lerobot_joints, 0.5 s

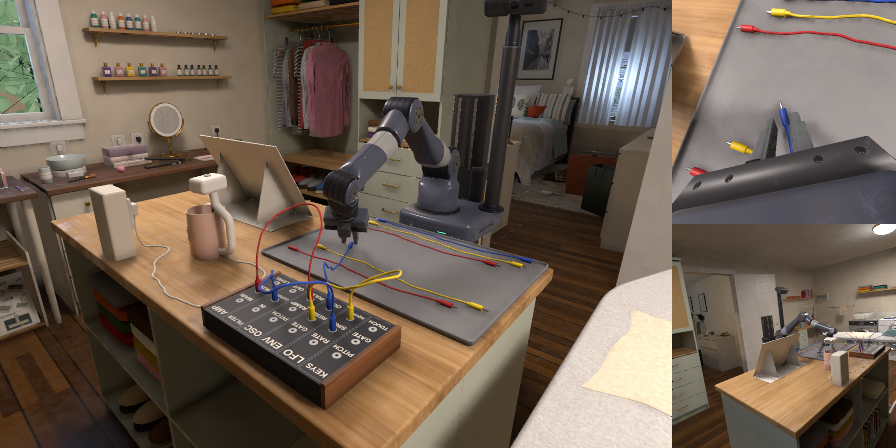R joints -7 64 45 -14 104 -22, 566 10 38, -50 -30 -81, -50 87 0, 23. Torso joints 459. Base. Camera 1377 697 470, -69 -63 -34, -67 74 -1
{"j1.pos": -7.0, "j2.pos": 64.1, "j3.pos": 45.3, "j4.pos": -13.8, "j5.pos": 103.6, "j6.pos": -22.3, "grip.pos": 21, "t1.pos": 458.9, "forward.pos": 0.0, "left.pos": 0.0, "turn_left.pos": 0.0}

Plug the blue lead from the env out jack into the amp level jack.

{"j1.pos": -6.8, "j2.pos": 63.7, "j3.pos": 47.5, "j4.pos": -14.2, "j5.pos": 101.9, "j6.pos": -22.9, "grip.pos": 21, "t1.pos": 458.9, "forward.pos": 0.1, "left.pos": 0.0, "turn_left.pos": 0.0}
